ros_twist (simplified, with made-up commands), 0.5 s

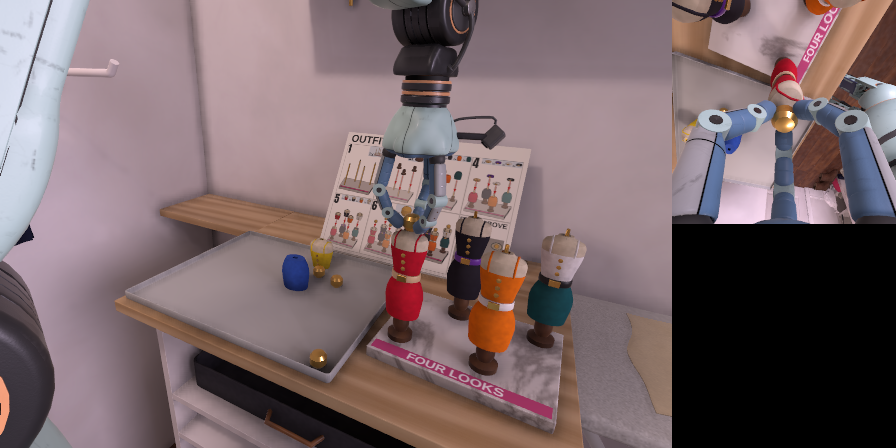R 354 -289 211, -1 0 -100, -87 49 1, 19, tips 0 -17 147, 16 9 146, -15 9 146. Base. Camera -143 -244 385, 93 11 -36, 13 -99 3

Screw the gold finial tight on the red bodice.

twist: {linear: {x: 0.000, y: 0.000, z: 0.000}, angular: {x: 0.00, y: 0.00, z: 0.00}}
gripper: {position: 0.033}
thumb: {thumb_x: 0.000, thumb_y: -0.043, thumb_z: 0.011}
index: {index_x: 0.042, index_y: 0.026, index_z: 0.015}
middle: {middle_x: -0.043, middle_y: 0.026, middle_z: 0.016}
cmd_vel: {linear: {x: 0.000, y: 0.000}, angular: {z: 0.000}}
